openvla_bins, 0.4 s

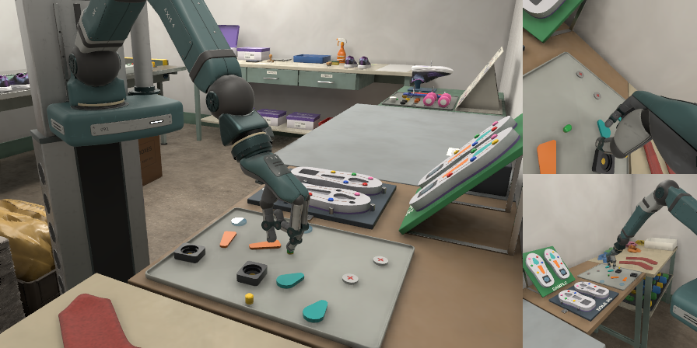R 32 103 686, -7 96 28, 74 24 -63, 12, tips 15 27 124, 16 66 126, 7 44 74. Camera 388, 0 -94 -34

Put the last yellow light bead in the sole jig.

99 154 78 123 139 136 33 128 128 128 128 128 128 128 128 128
